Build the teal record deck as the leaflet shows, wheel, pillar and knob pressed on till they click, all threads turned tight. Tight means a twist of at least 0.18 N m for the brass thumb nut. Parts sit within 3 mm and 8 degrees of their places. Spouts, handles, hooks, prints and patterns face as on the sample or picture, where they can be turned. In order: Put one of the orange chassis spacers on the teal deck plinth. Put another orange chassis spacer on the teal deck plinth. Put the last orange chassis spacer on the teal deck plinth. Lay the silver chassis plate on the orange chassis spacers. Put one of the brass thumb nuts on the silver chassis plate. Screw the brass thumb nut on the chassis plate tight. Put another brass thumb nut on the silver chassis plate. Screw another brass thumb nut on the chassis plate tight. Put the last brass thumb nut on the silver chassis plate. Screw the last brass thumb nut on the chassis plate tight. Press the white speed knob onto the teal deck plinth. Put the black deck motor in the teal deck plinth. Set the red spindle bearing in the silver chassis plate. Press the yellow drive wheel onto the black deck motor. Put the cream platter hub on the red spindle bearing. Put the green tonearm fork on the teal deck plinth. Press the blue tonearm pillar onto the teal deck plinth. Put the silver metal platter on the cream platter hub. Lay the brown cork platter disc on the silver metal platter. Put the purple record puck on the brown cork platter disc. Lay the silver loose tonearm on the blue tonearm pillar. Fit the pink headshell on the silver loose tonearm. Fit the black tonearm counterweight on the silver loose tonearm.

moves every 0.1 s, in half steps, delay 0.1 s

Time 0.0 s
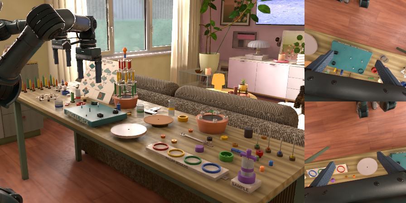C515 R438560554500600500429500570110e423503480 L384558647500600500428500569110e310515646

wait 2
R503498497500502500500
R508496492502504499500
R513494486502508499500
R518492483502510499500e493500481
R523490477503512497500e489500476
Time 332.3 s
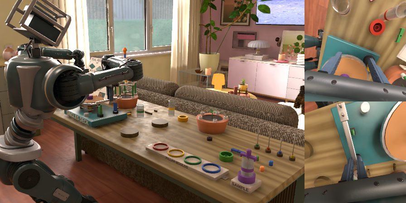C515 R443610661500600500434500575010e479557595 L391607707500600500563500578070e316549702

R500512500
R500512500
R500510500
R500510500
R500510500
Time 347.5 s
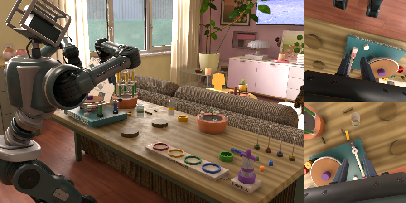C515 R447586664520597513556499417036e476542593 L413592635519597518432500573028e370530692

R508496492500500500534 L494496508500500500540
R518490474 L485484521500500500540e466494513
R531482454 L476472535500500500538e443494520
R543474437 L469464546
R549472429 L465458553
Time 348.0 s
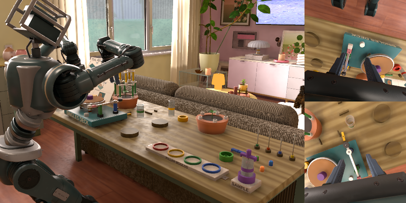C515 R453583654520597513556500417065e482541584 L408587642519597518432500573059e359530696

R549472427 L465456553
R543474437 L467462548
R534480451 L475472538
R522488467 L484482525
L492492510
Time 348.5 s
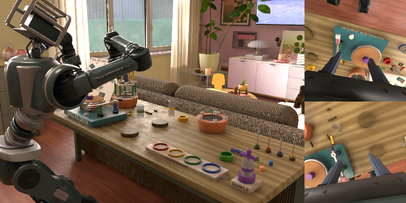C515 R464576639520597513556500417070e489540568 L400578653519597518432500573070e342533700

hold
hold
hold
hold
hold
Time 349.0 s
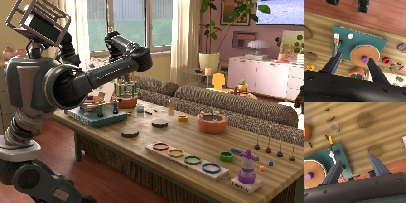C515 R464576639520597513556499417070e489540568 L400577654519597518431500573070e342533700

hold
hold
hold
hold
hold
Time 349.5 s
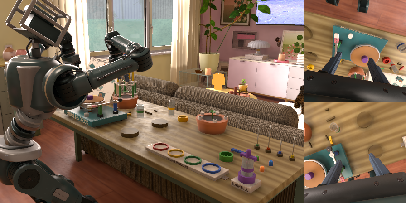C515 R464576639520597513556499417070e489540568 L400577654519597518431500573070e342533700

done
